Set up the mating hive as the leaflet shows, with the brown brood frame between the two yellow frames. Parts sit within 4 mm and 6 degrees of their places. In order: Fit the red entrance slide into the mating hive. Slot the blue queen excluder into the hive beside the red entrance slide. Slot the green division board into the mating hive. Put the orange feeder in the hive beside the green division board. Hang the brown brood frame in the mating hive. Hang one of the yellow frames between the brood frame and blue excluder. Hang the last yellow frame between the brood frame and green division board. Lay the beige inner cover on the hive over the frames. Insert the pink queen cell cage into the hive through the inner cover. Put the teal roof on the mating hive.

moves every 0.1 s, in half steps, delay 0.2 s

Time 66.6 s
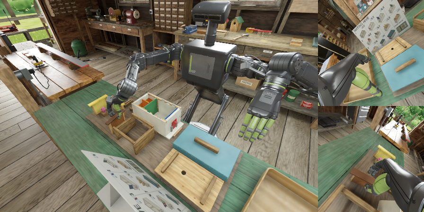C539 R432634395491599489415499553032t515523624i523571625m506570625r490540566l478539560e463587464 L574598338499600500564500577096t515512623i521394624m504394625r487393622l472396602e656584375

Rt500504500i500495500m500495500
R500498502t500504500i500495500m500495500
Rt500501500i500499500m500499500
Rt500506498i500498499m500498498l501500499
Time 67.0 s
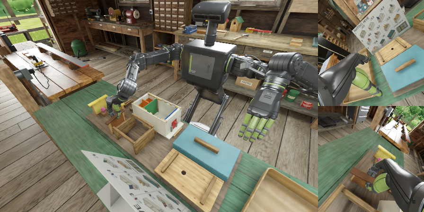C539 R432634395491599489416499553020t515529625i523564625m506564626r490540566l478539560e463587464 L574598338500600500564500577096t515512623i521394624m504394625r487393622l472396602e656584375

Rt501511497i500497499m500496498r500500497l501500497
Rt501512497i499496499m500495498
R500496504i499495498m500494498r500500497l501500497
R500478504r500500497l501500498
R500458502l500500498
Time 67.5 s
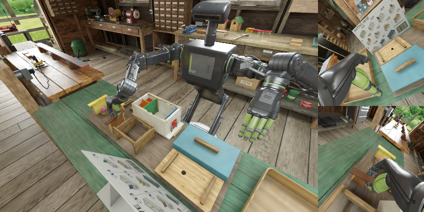C539 R432634395491599489416499553018t515530624i524563626m506563625r490540563l479539557e463587464 L574598338500600500564500577096t515512623i521394624m504394625r487393622l472396602e656584375

R500446502r500500497l500500498
R500446504
R500464504r500501497l500501498
hold
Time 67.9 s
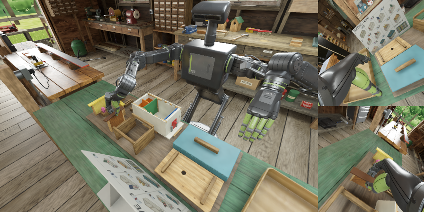C539 R432627395491599489416499553018t515530625i524563625m506563625r490540560l479540554e463584464 L574598338500600500564500577096t515512623i521394624m504394625r487393622l472396602e656584375

hold
Rr499501499l500501498
hold
R500488502
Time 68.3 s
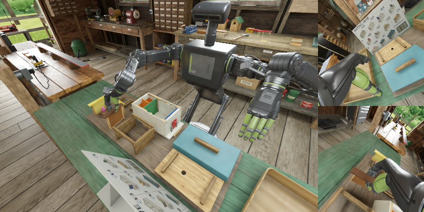C539 R432623395491599489416499554018t515530625i524563625m506563625r490541557l479541552e464582464 L574598338500600500564500577096t515512623i521394624m504394625r487393622l472396602e656584375

R502470504r500501499
R508444504
R520418505e514448496
R540404505e522424497
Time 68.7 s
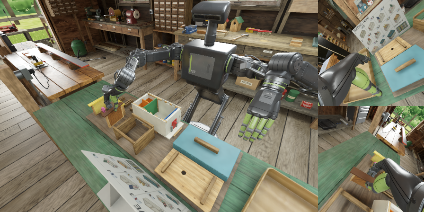C539 R432621395491599489416499554018t515530625i524563625m506563625r490542557l478541551e464581463 L574598338500600500564500577096t515512623i521394624m504394625r487393622l472396602e656584375

R566408510500504500500e530412499
R590424511500506500500e536412499
R604444513502508498500e544418499
R612462513502508498500e552422496
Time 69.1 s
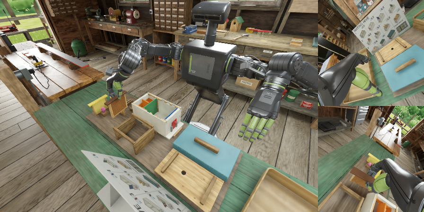C539 R443600396491599488417499555018t515530625i524563625m506563625r490542556l478541551e468566463 L574598338500600500564500577096t515512623i521394624m504394625r487393622l472396602e656584375

R616476516502506498500e558428496
R620484516502506498500e566430494
R620496516502508498500e572440490
R616508516502508498500e572452486
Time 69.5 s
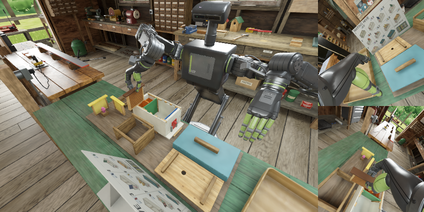C539 R467593398491599490419498559018t515530625i524563625m506563625r490542556l478541551e478549464 L574598338500600500564500577096t515512623i521394624m504394625r487393622l472396602e656584374

R608524513502506498500e559476482
R586532511500506498500e531500477
R550536508e505518478
R520530505e490522484
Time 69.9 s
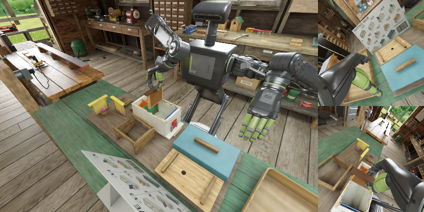C539 R491596401490599491422498563018t515530625i523563625m506563625r490542556l478541551e493538461 L574598338499600500564500577096t515512623i521394624m504394625r487393622l472396602e656584374

hold
hold
R500498504
hold
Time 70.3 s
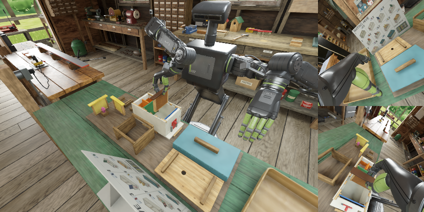C539 R496601401491599491423499564018t515530625i524563625m506563625r490542556l478541551e492541458 L574598338500600500564500576096t515512623i521394624m504394625r487393622l472396602e655584374

R500504504
R498518506500498498500e504500498
R498536506e500504496
R500554506
